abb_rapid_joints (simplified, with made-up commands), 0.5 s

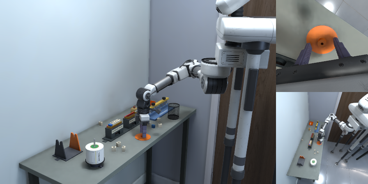R joints 78 90 -110 127 -102 74 30, 590 -101 26, 0 0 -100, -35 94 0, 59. Torso joints 633. Base. Camera 354 1330 704, 18 -94 -29, -98 -19 1
MoveAbsJ [78.3,90.4,-109.6,127.4,-101.7,74.3,30.1], v10, fine, tool0;
g_MoveTo 59.3;
Set_torso [632.7];
Set_base [0.0,0.0,0.0];

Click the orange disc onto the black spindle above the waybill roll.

MoveAbsJ [77.9,89.5,-110.9,126.7,-103.2,73.5,30.3], v30, fine, tool0;
g_MoveTo 19.7;
Set_base [-0.2,0.0,0.0];
